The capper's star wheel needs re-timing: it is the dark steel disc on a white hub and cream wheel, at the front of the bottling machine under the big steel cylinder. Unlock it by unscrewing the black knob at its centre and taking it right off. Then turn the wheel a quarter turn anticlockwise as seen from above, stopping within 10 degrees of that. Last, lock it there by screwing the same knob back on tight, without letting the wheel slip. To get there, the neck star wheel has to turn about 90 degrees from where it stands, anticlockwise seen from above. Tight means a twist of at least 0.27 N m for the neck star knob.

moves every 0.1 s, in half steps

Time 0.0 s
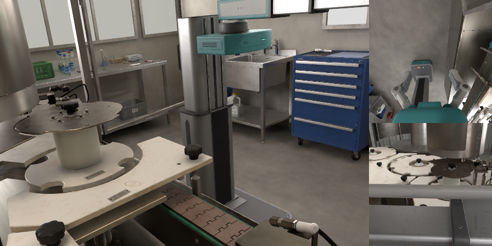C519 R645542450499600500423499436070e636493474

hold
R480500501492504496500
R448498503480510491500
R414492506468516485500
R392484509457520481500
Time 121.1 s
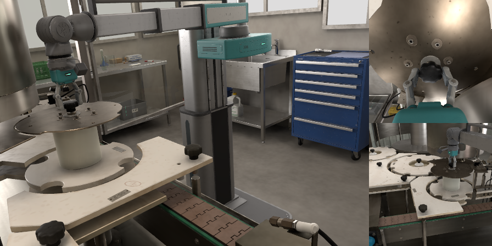C519 R414547459500600500432500427045e430498478

R500500500500590500500
R500500500500596500500
R500500500500598500490
R500500500502596498500
R502500500502594498500
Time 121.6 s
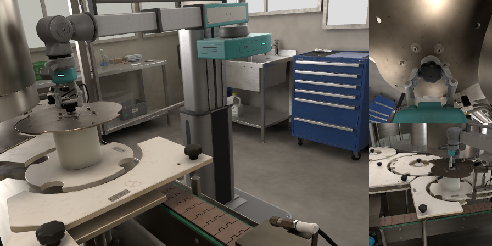C519 R414547459500600500400500508044e430498478

R502500500500596498500
R502500500500596498500
R502500500500596498500
R502500500500598498500
R502500500500596498500
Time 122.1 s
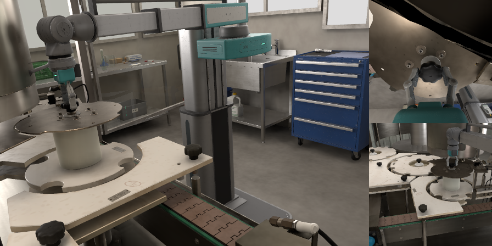C519 R414547459499600500446500584044e430498478

R502500500500594498500
R502500500500596498500
R502500500500596498500
R502500500500598498500
R502500500500596498500
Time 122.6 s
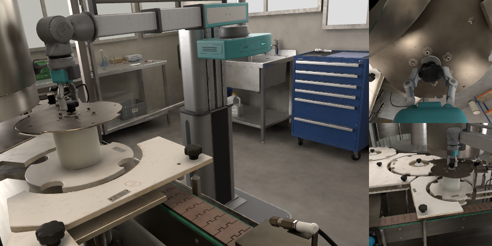C519 R414547459499600500533500594044e430498478

R502500500500596498500
R502500500500596498500
R502500500500596498500
R502500500500596498500
R502500500500596498500
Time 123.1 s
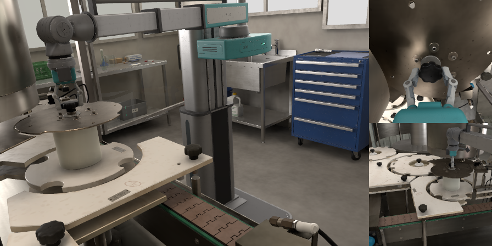C519 R414547459499600500595501532044e430498478

R502500500500596498500
R502500498500596498500
R502500498500570498500
R502500498500532498500
R502498498500508498500
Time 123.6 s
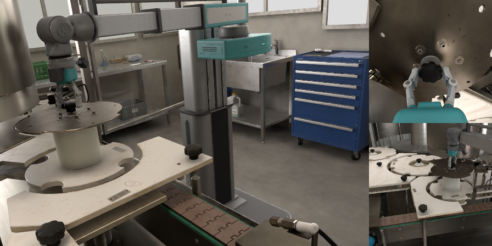C519 R414547459499600500596501473044e430498478

hold
R502498500500500500500
hold
hold
hold
hold
R502498502500500500500
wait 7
R502498500500496500511
R502498498500486498500
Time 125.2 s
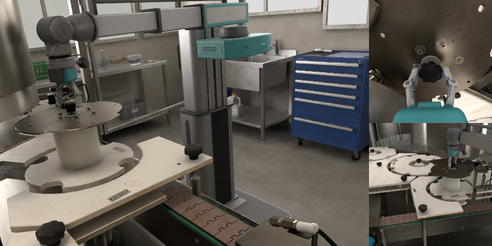C519 R414547459499600501596501473045e430498478

R502498498498454498500
R498500500498422500500
R498500500500408502500
R500500500500406500500
R502500500500406500500
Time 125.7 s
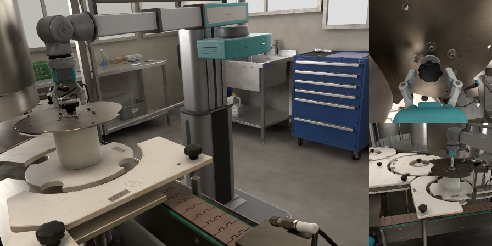C519 R414547459500600500595500532056e430498478

R500500500500406500500
R500500500500406500500
R500500500498406500500
R500500500498406500500
R500500500500406500500
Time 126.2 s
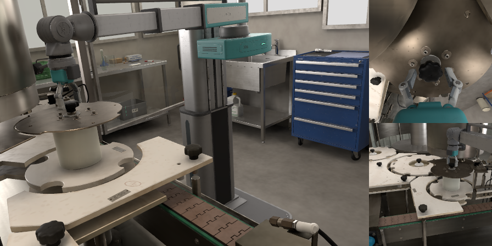C519 R414547459500600500526500597055e430498479

R500500500500406500500
R500500500500406500500
R500500500500404500500
R500500500500406500500
R500500500498406500500
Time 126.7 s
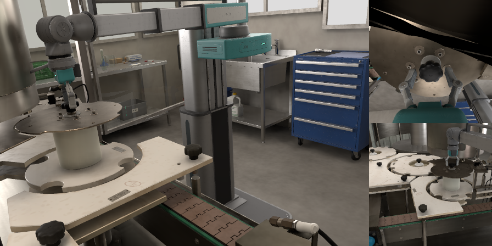C519 R414547459500600500440500580055e430498478

R500500500498406500500
R500500500500406500500
R500500500500406502500
R500500500498406502500
R500500500500406500500
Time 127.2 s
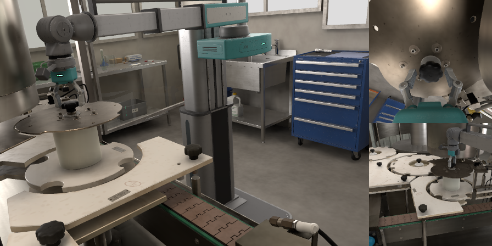C519 R414547459500600500400500503055e430498478

R500500500500406500500
R500500500500406500500
R502500500500406500500
R500500500500408500482
R500500500498436500500
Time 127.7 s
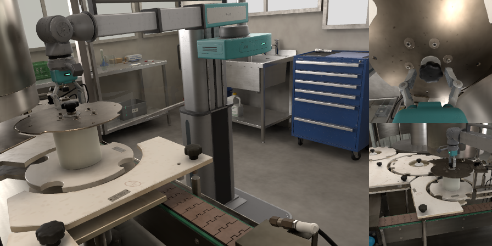C519 R414547459500600500435500424055e430498478

R500500500500472500500
R500500500500522500500
R500500500500570500500
R500500500500592500500
R500500500500596500500
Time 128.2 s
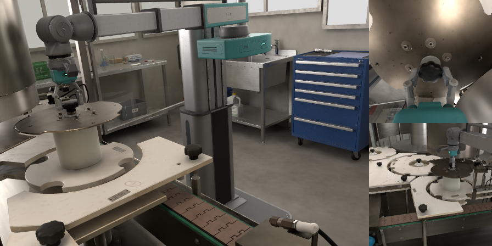C519 R414547459500600500415500447045e430498478

R500500500502598500500
R500500500502596500490
R502500500500596500500
R502500502500596500500
R502500502500596498500
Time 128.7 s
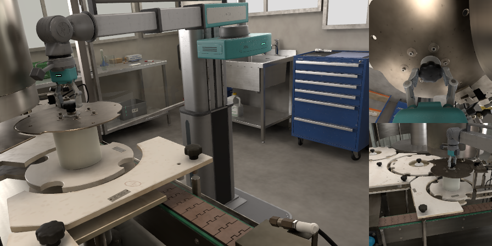C519 R414547458500600500403500526045e430498478

R502500502500596498500
R502500500500596498500
R502500500500596498500
R502500500500596498500
R502500500500596498500
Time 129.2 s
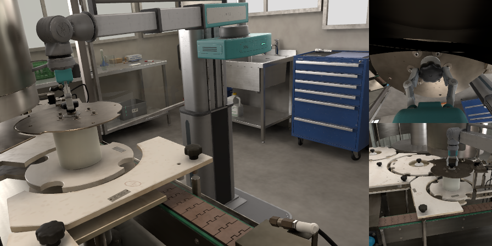C519 R414547459499600500462500592045e430498478

R504500500500596498500
R504500500500596498500
R504500500500596498500
R504500500500596498500
R504500500500594498500
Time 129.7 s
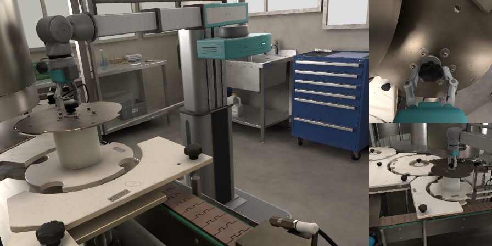C519 R414547459499600500557501582045e430498479

R504498500502596498500
R504498498502596498500
R502498498500596498500
R502498498500596498500
R502498498500594498500
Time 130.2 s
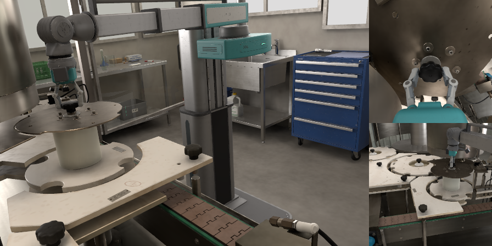C519 R414547459499600500600501505045e430498479

R502498498500570498500
R502498498500532498500
hold
hold
R502498498500494498510
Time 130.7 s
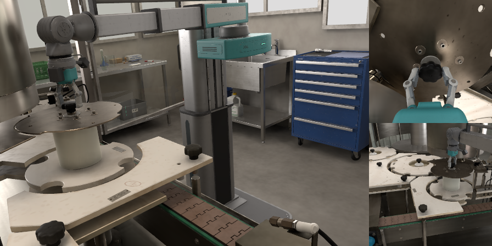C519 R414547459499600500596501473045e430498478

R502498498500486498500
R502498498500454498500
R500500500498422500500
R498500500498408500500
R500500500500406500500
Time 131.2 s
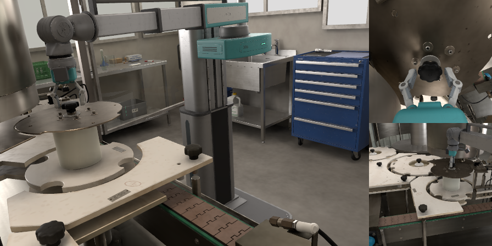C519 R414547459500600500597500524055e430498478

R500500500500406500500
R500500500500406500500
R500500500500406500500
R500500500500406500500
R500500500500406500500
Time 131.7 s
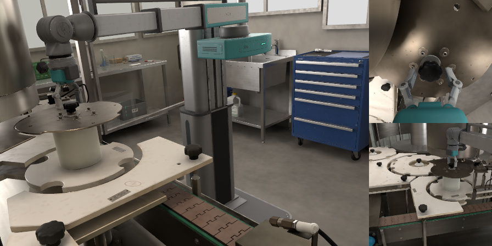C519 R414547459500600500542500591055e430498478

R500500500498406500500
R500500500498406500500
R500500500500406500500
R500500500500406500500
R500500500500406500500
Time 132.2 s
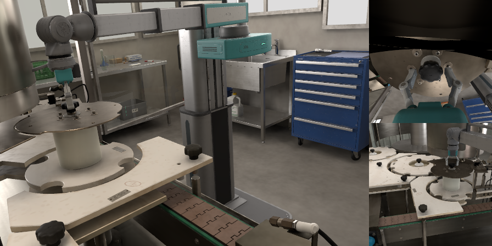C519 R414547459500600500455500589055e430498478

R500500500500408500500
R500500500500406500500
R500500500498404500500
R500500500498406500500
R500500500500408502500
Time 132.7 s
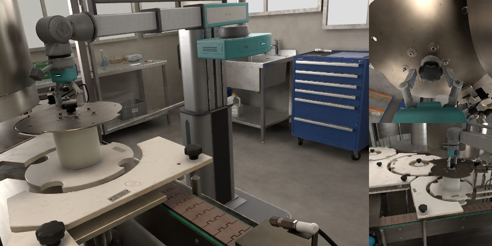C519 R414547459501600500402501521055e429498478

R500500500500406502500
R502500500500406500500
R500500500500406500500
R500500500498406500500
R500500500498408500482
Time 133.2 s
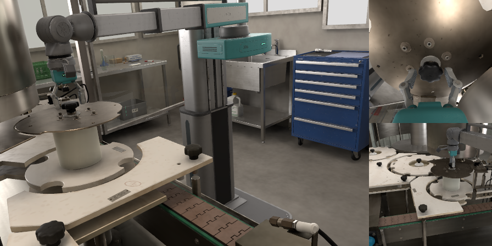C519 R414547459500600500423500436055e430498478

R500500500500434500500
R500500500500472500500
R500500500500524500500
R500500500500570500500
R500500500500592500500
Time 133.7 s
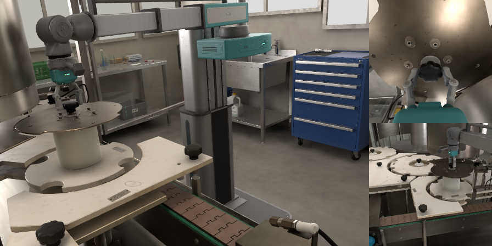C519 R414547459500600500426500433046e430498478

R500500500502596500500
R502500500502596500500
R502500500500596500500
R502500500500596498500
R502500500500596498500
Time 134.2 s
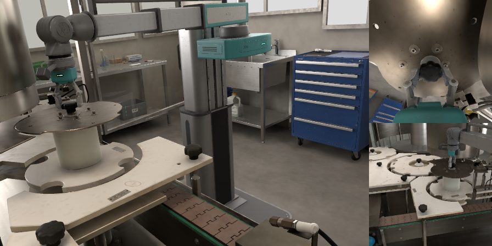C519 R414547458500600500402500518045e430498478

R502500500500594498500
R502500500500596498500
R502500500500596498500
R502500500500596498500
R502500500500596498500
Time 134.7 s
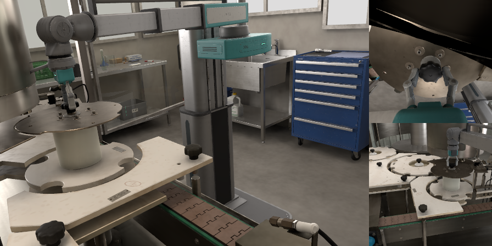C519 R414547459499600500445500584045e430498478

R502500500500596498500
R504500500500596498500
R504500500500596498500
R504500500500596498500
R504498500500596498500
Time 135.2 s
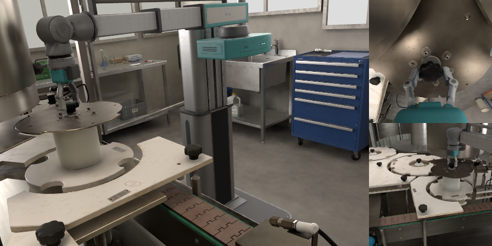C519 R414547459500600500541500591045e430498478

R504498500500596500500
R502498498500596500500
R502498498500596498500
R502498498500596498500
R502498498500596498500
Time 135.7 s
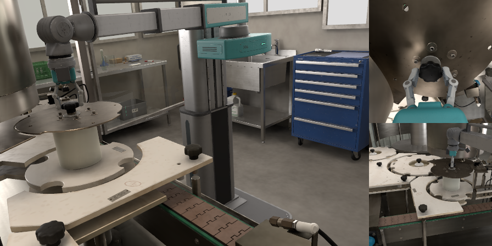C519 R414547459499600500597501523045e430498479

R502498498500596498500
R502498498500570498500
R502498498500532498500
hold
hold
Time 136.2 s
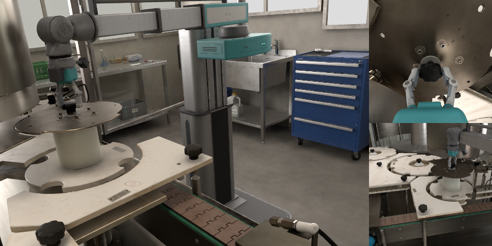C519 R414547459499600500596501472045e430498478

R502498500500500500500
hold
hold
hold
R502498500500500500500
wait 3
R502498500500496500510
R502498498500484498500
R502498498500452498500
R498500500498422500500
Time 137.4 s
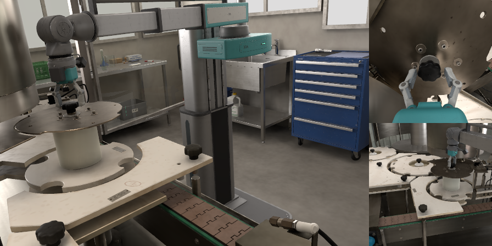C519 R415546459500600500598500482055e430498478

R498500500498410500500
R500500502500408500500
R500500500500406500500
R500500500500404500500
R500500500500406500500
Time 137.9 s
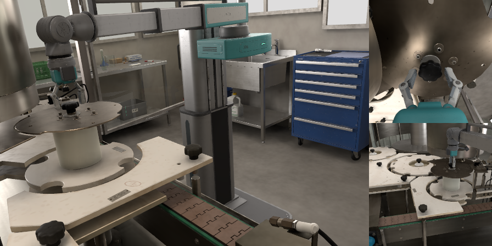C519 R414547459500600500577500563055e430498478

R500500500498406500500
R500500500498406500500
R500500500500406502500
R500500500500406502500
R500500500500406500500
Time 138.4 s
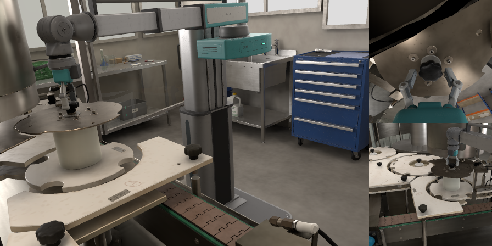C519 R414547459500600500499500600055e430498478

R500500500500404500500
R500500500500406500500
R500500500500406500500
R500500500500406500500
R500500500500406500500
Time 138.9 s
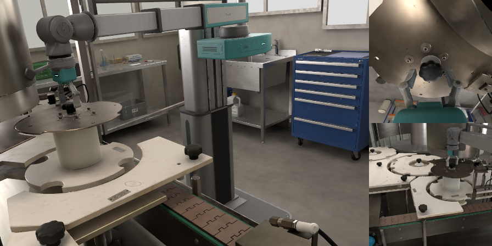C519 R414547459500600500416500554055e430498478

R500500500498406500500
R500500500498406500500
R500500500500406500500
R500500500500408500500
R502500500500408500500
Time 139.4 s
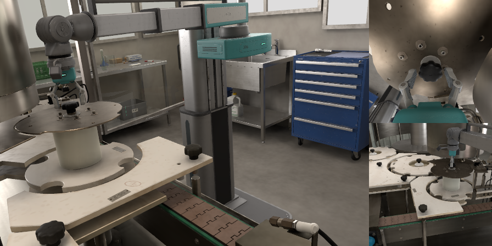C519 R414547459500600500403500476055e429498478

R500500500500406500500
R500500500500408500482
R500500500498434500500
R500500500498470500500
R500500500500490500500
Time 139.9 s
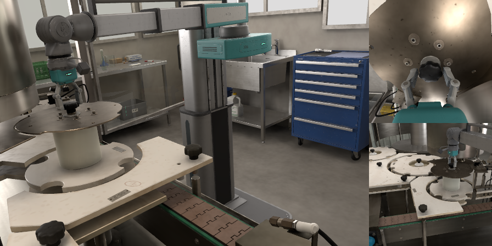C519 R414547459501600500444500417049e429498478

hold
hold
hold
hold
R500500500500542500500
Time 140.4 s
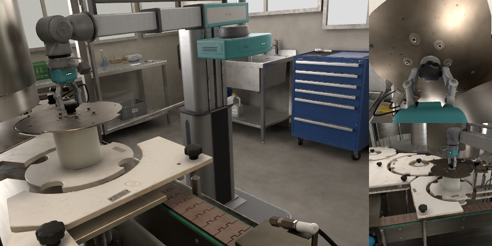C519 R414547459500600500447500416045e429498478

R500500500502582500500
R500500500502596500500
R500500500502596500500
R502500502502598500500
R502500502502598498500
